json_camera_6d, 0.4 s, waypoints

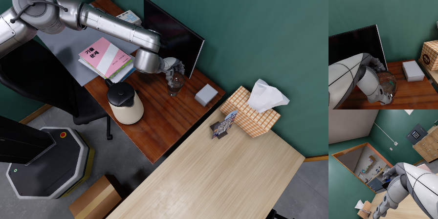R -448 526 208, 66 -66 35, 75 56 -35, 104, tips 9 -10 133, 25 112 135, 7 113 135, -11 113 131. L 62 -151 749, 31 51 80, -49 81 -33, 73, tips 11 -6 134, 25 -92 136, 7 -98 135, -10 -97 131. Camera 780, 1 -39 -92
{"right": {"position": [-0.448, 0.526, 0.208], "rotation": [-0.033, -0.493, -0.869, 0.750, 0.562, -0.348], "gripper": 0.104, "thumb": [0.009, -0.010, 0.133], "index": [0.025, 0.112, 0.135], "middle": [0.007, 0.113, 0.135], "ring": [-0.011, 0.113, 0.131]}, "left": {"position": [0.062, -0.151, 0.749], "rotation": [0.814, 0.291, -0.503, -0.490, 0.808, -0.326], "gripper": 0.073, "thumb": [0.011, -0.006, 0.134], "index": [0.025, -0.092, 0.136], "middle": [0.007, -0.098, 0.135], "ring": [-0.010, -0.097, 0.131]}}

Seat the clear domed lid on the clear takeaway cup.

{"right": {"position": [-0.448, 0.526, 0.208], "rotation": [-0.034, -0.493, -0.869, 0.750, 0.562, -0.348], "gripper": 0.104, "thumb": [0.009, -0.010, 0.133], "index": [0.025, 0.112, 0.135], "middle": [0.007, 0.113, 0.135], "ring": [-0.011, 0.113, 0.131]}, "left": {"position": [0.063, -0.153, 0.745], "rotation": [0.813, 0.290, -0.504, -0.491, 0.808, -0.326], "gripper": 0.057, "thumb": [0.007, -0.016, 0.134], "index": [0.025, -0.087, 0.136], "middle": [0.007, -0.094, 0.135], "ring": [-0.010, -0.096, 0.131]}}
